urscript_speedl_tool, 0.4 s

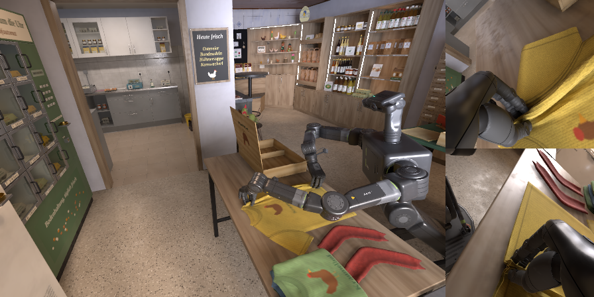R 507 726 1003, 0 100 0, 20 0 -98, 5, tips 14 32 126, 21 51 126, 4 53 126, -13 49 122, -28 51 110. L 107 727 885, 0 100 1, 34 1 -94, 8, tips 15 -32 124, 21 -54 126, 4 -55 126, -12 -48 122, -28 -90 109. Base. Camera 1543, -2 42 91, 100 6 0

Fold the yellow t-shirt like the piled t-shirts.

speedl(in_tool([0.000, 0.001, 0.001, 0.00, 0.00, 0.00]), a=5) # right
rq_move(255) # right
set_thumb([0.004, 0.036, -0.012]) # right
set_index([-0.002, -0.013, -0.005]) # right
set_middle([0.001, -0.006, -0.005]) # right
set_ring([0.000, 0.000, 0.000]) # right
set_little([0.000, 0.000, 0.000]) # right
speedl(in_tool([-0.001, 0.002, 0.000, 0.00, 0.00, 0.00]), a=5) # left
rq_move(255) # left
set_thumb([0.001, -0.013, 0.001]) # left
set_index([0.000, 0.010, -0.002]) # left
set_middle([-0.001, 0.016, -0.001]) # left
set_ring([0.000, 0.000, 0.000]) # left
set_little([0.000, 0.000, 0.000]) # left
set_base([0.000, 0.000, 0.000])
